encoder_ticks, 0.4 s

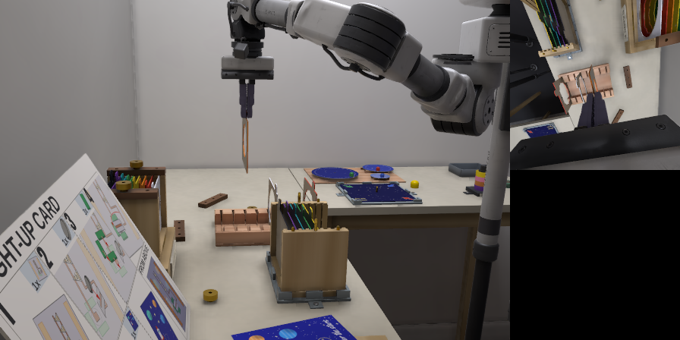R joints -59 110 75 106 66 98 22, 690 15 311, 1 0 -100, 96 29 1, 2. Torso joints 654. Base. Camera 456 1110 454, 19 -95 -24, -98 -19 1
1375,3303,2897,3249,2805,3166,2303,2,654,0,0,2048

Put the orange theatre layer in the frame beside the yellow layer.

1185,3265,2811,3378,2778,3204,2347,0,654,0,0,2048
